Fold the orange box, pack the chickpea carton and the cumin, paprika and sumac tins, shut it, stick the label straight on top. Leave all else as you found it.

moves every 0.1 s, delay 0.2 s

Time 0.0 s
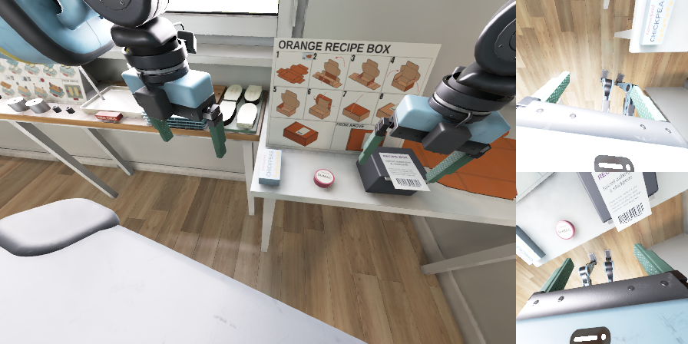C552 R566566302500600500593500464110e615521244 L469557310500600500593500463110e393516306 E522552

hold
E491497
E469488
E437476
E404463
E378453
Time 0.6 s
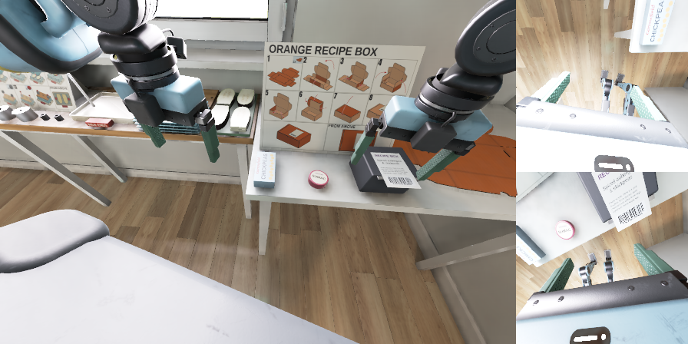C551 R560566306500600500596500470110e614521251 L463557308500600500595500469110e388517298 E518550

E362447
E359446
E369450
E391458
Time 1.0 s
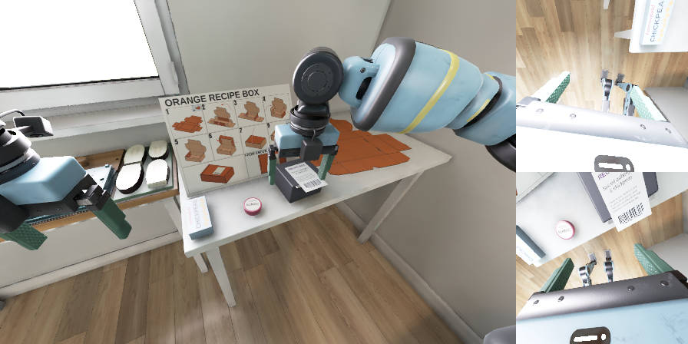C539 R514571324500600500598500522110e588526303 L429562277500600500598500521110e369521231 E488539

E423471
hold
hold
hold
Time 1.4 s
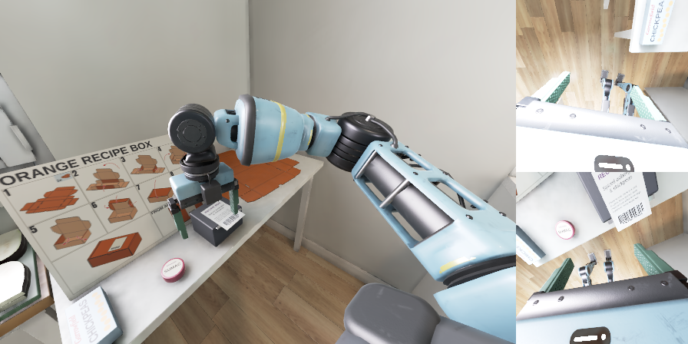C529 R470575319500600500578500563110e546530333 L415566239500600500578500562110e381525171 E461529

hold
hold
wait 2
R516508510499497501460 L510504517500498500500
R532515519497494503460 L519508534500496500500
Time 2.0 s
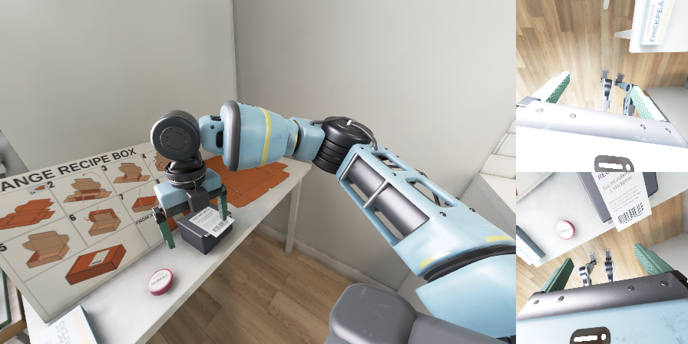C528 R467575318500600500575500566110e541530335 L414566236500600500576500565110e383526167 E459528

R540519524496493503460 L524509541500495500500
R539519523496493503460 L524509540500495500500e508492546
R538518521497493503467 L523509539500495500500e511492546
R538517522497493503500 L522509540500495500500e513495545
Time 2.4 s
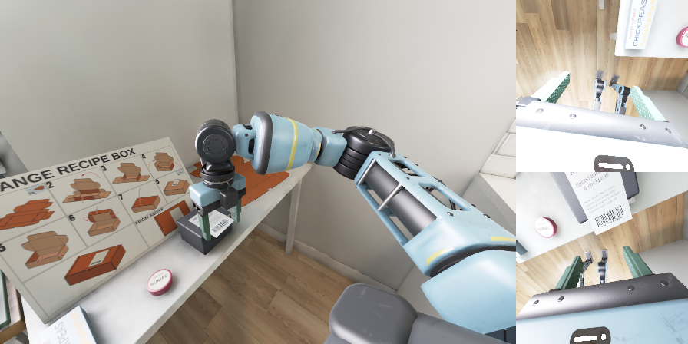C528 R478580325497600496570505571073e555535337 L421569247500600500573500569110e383524180 E459528

R538518522497493503500 L523509540500495500500e515498544
R535517520497493503500 L523509540501495500500e517499542
R522510513 L522509539501495500500
R507503504499499500500 L522509539500495500500
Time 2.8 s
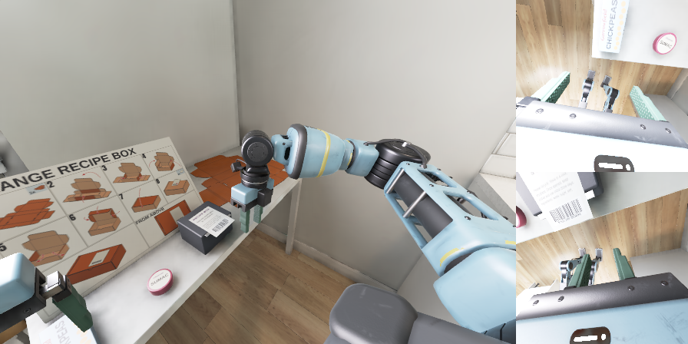C528 R494588334493599491562512578040e575542336 L431572265500600499567500574110e389521201 E459528

R500500500 L522509539500495500500
L521508536501496500500
L513505523501497500500
L504502507
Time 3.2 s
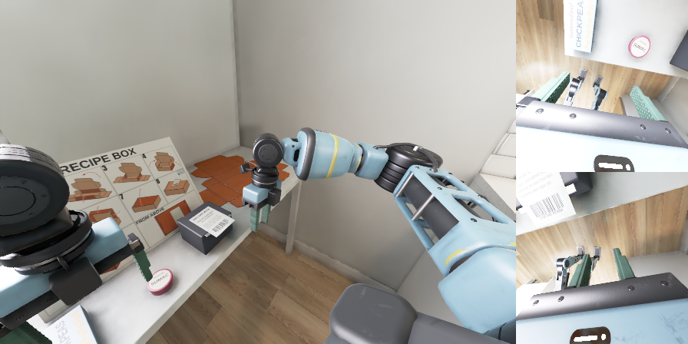C528 R500591338492599488559514580040e581544335 L441577283500600499561501579110e399522219 E459528

hold
hold
hold
B502498500
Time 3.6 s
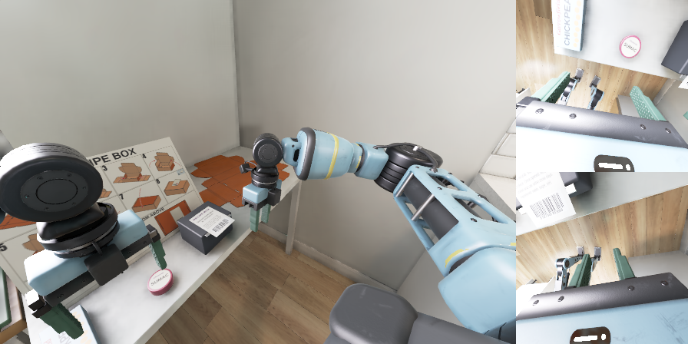C528 R500591338492599489559514580040e581544335 L445578288500600500559500581110e402524224 E459528

B505494499
L500500501 B509490498
B513485497
B517481497
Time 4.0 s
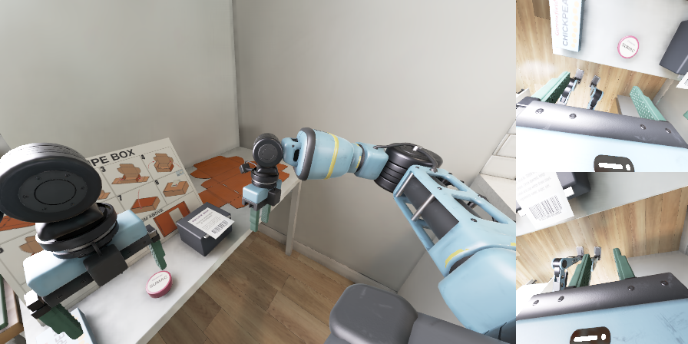C528 R500591338492599489559514580040e581544336 L445578288500600500559500581110e402524224 E459528

B520478496
B523475496
B525472495
B528469495
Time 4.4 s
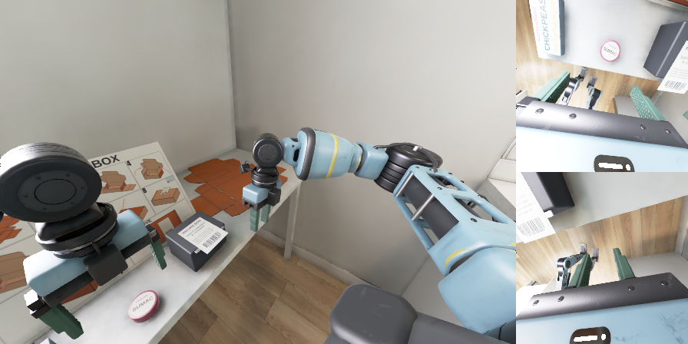C528 R500591338492599489559514580040e581544334 L445578288500600500559500581110e402524222 E459528

B530467494
B531465494
B532463494
B533462494
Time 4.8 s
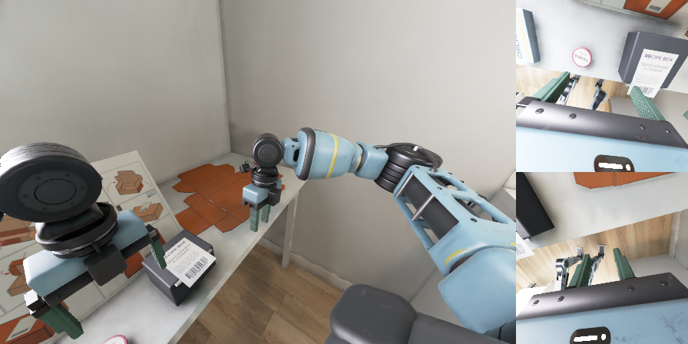C528 R500591338492599489559514580040e581544335 L445578288500600500559500581110e402524224 E459528

B534462493
B533463493
B533464494
B532465494
